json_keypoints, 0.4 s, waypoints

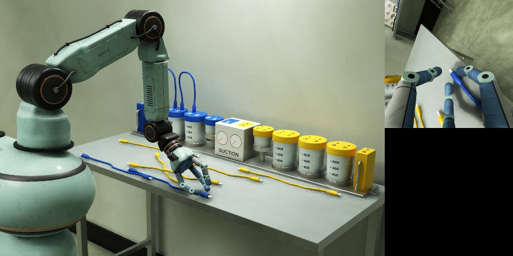R 382 -253 36, -1 -81 -59, -1 59 -81, 34, tips 0 -25 147, 22 13 146, -22 12 146. Base. Camera -842 -1274 676, 73 63 -27, 66 -75 0
{"arm": {"points": [382.2, -156.2, 107.3, 382.0, -268.9, 58.2, 381.2, -237.2, 14.8], "thumb": [0.0, -24.6, 146.5], "index": [21.8, 12.6, 146.2], "middle": [-21.6, 12.4, 146.4]}, "base": [0.0, 0.0, 0.000]}

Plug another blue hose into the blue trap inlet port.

{"arm": {"points": [383.3, -158.0, 90.9, 383.5, -270.8, 41.7, 382.8, -238.8, -1.9], "thumb": [0.0, -24.9, 146.1], "index": [22.1, 12.6, 146.3], "middle": [-22.4, 12.2, 146.4]}, "base": [0.1, 0.0, 0.000]}
